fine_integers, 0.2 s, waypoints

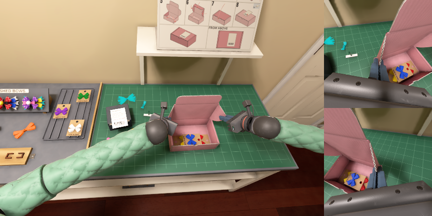R 665 -139 155, 65 38 -66, 53 -85 3, 2. L 657 129 155, 67 -34 -66, -48 -88 -4, 2. Base. Camera 249 224 796, 59 -9 -80, -5 -100 7
66528,-13945,15510,-25906,-7617,-11789,217,65725,12854,15470,26292,-6976,12005,211,0,0,0

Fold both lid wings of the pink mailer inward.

65167,-12485,14694,-26962,-3885,-13923,11,64506,11279,14653,27139,-3243,14156,28,-9,1,4
